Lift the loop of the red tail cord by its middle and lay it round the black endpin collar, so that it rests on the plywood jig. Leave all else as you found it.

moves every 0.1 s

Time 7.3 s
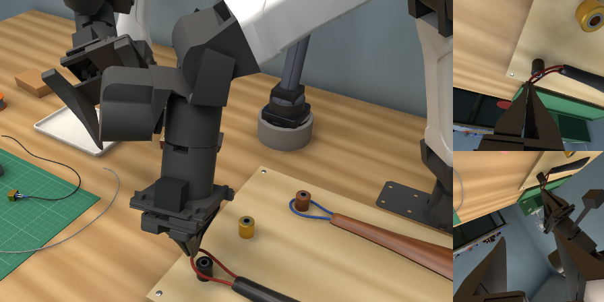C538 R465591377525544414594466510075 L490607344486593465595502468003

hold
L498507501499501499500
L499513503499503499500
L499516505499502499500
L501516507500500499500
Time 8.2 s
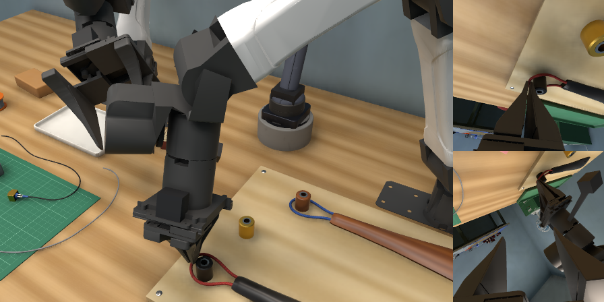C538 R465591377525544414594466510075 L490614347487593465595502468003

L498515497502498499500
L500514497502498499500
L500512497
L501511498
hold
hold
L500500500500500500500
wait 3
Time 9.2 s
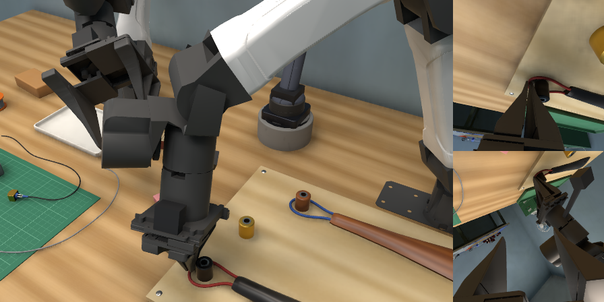C538 R465591377525544414594466510075 L489617346487593466595502469003

L500501500500500500509
hold
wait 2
L503498498500499499500
L500492495501498500500
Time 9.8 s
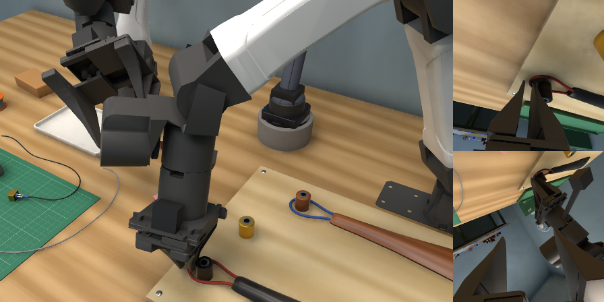C538 R465591377525544414594466510075 L488617346486593467595503469012

L497483495501499502500
L496474497499499502500
L496467501498500502533
L496461500497500502500
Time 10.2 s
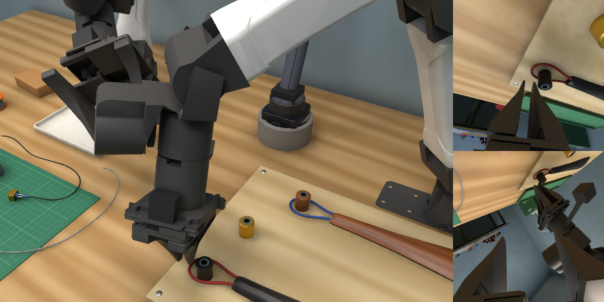C538 R465591377525544414594466510075 L487610346486593467595503470019

L495457501496500503500
L495459502
L496465502497499502500
L498475501
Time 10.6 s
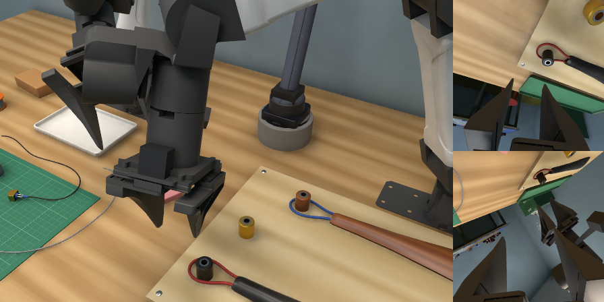C538 R465591377525544414594466510075 L486597346485592464595504470045

L499484501
L499491500499500501500
hold
hold
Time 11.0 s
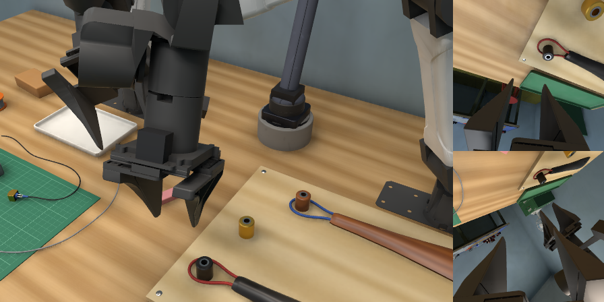C538 R465591377525544414594466510075 L486594347485592463595504470045

L499495500
hold
hold
hold
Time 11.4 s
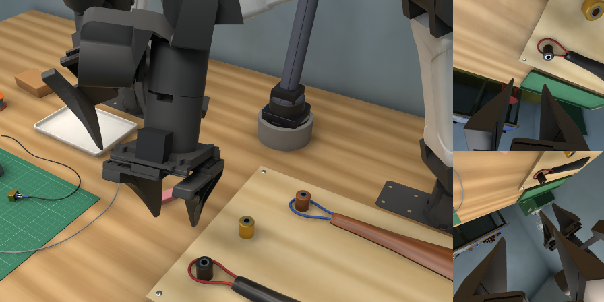C538 R465591377525544414594466510075 L486594347485592463595504470045

hold
hold
hold
hold
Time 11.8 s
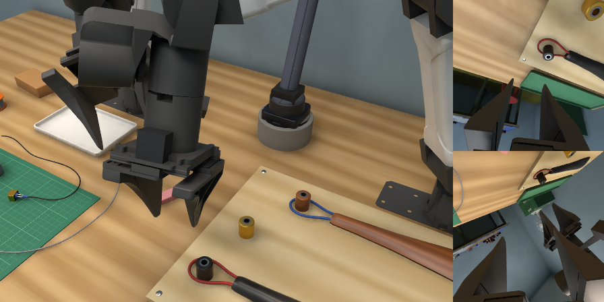C538 R465591377525544414594466510075 L486594347485592463595504470045

done
